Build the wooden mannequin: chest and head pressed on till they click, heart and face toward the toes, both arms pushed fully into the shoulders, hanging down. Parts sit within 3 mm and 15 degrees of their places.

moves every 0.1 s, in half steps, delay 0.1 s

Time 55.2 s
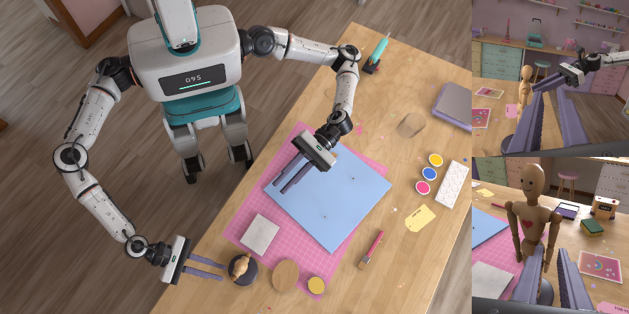C568 R477744254587544475470506405021e376691326 L519710308429514431431466564020e585717426

R433480517
R447484514
R469490509
R488498504
hold
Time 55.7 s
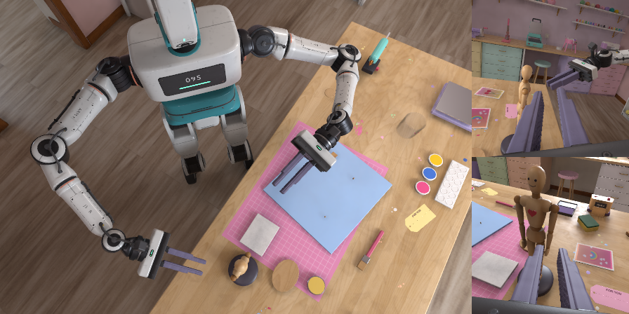C568 R463740257587544476470506405021e363687331 L519710308429514431431466564020e585717426

hold
hold
hold
hold
hold
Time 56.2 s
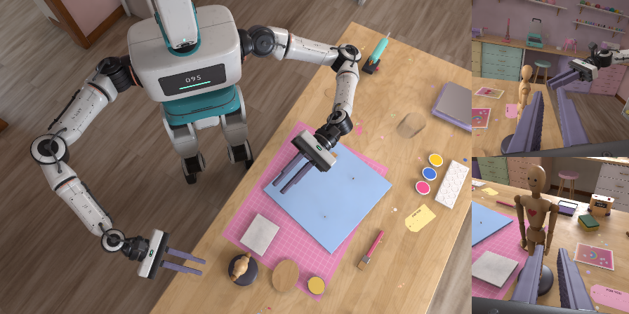C568 R463740257587544476470507405021e362687331 L519710308429514430431466564020e585717426

hold
hold
hold
hold
hold
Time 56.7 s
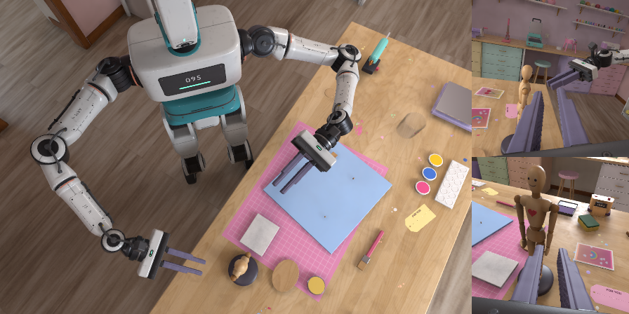C568 R463740257587544476470507405021e362687331 L519710308429514430431466564020e585717426

done
